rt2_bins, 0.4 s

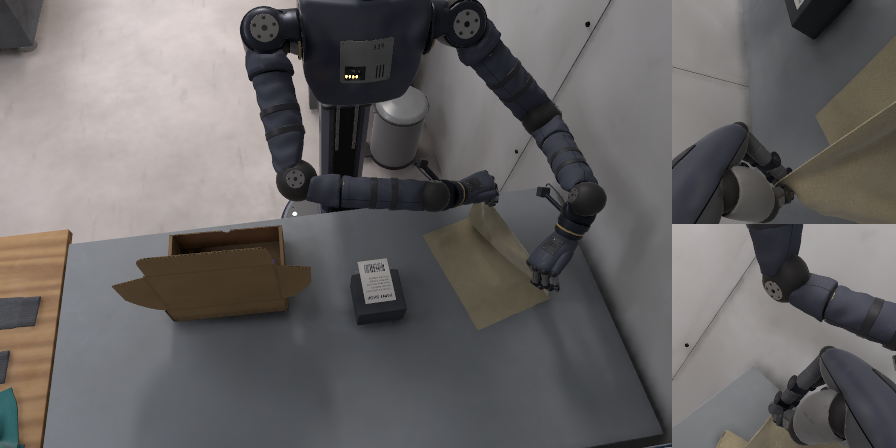R 362 280 154, -14 43 -89, -27 85 45, 0, tips 12 44 123, 21 47 125, 7 51 128, -13 47 122, -28 49 109. L 615 358 153, 34 25 -91, -41 91 10, 0, tips 11 -43 123, 22 -47 124, 5 -52 127, -12 -47 121, -28 -49 110. Base. Camera 986 -214 1196, -49 9 -87, 14 99 3

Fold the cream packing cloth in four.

0 134 104 105 125 126 128 255 128 128 128 128 128 128 128 128 128 128 128 128 128 128 128 134 105 105 134 126 131 255 128 128 128 128 128 128 128 128 128 128 128 128 128 128 128 128 128 128
